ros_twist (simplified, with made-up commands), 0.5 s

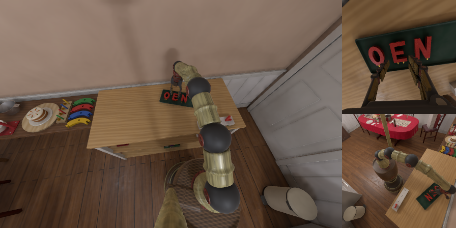R 729 317 876, -15 3 -99, -11 -99 -1, 62. Base. Camera 46 212 1726, 48 10 -87, 21 -98 0

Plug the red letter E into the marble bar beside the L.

twist: {linear: {x: 0.024, y: 0.011, z: -0.029}, angular: {x: -0.02, y: -0.10, z: 0.20}}
gripper: {position: 0.062}
cmd_vel: {linear: {x: 0.000, y: 0.000}, angular: {z: 0.000}}
